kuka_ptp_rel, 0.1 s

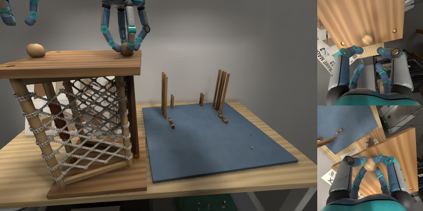R joints 94 26 -72 62 96 -94 -41, 539 -69 352, -1 0 -100, -11 99 0, 24, tips 0 -17 122, 18 0 122, 0 20 123, -20 0 123. L joints 99 32 -77 50 -79 98 -121, 584 152 405, 0 1 -100, -94 -33 0, 45, tips 0 29 123, 30 0 123, 0 -29 123, -29 0 123. Torso joints 567. Base. Head -17 27. Camera 163 -27 391, 85 -26 -45, -29 -96 0

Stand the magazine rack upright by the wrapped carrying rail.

R: PTP_REL {A1 -0.21, A2 0.19, A3 0.28, A4 0.40, A5 -0.13, A6 0.16, A7 12.14}
R: GRIP(9.6)
L: PTP_REL {A1 -0.01, A2 -0.01, A3 -0.01, A4 -0.05, A5 0.00, A6 0.00, A7 -0.04}
L: GRIP(45.1)
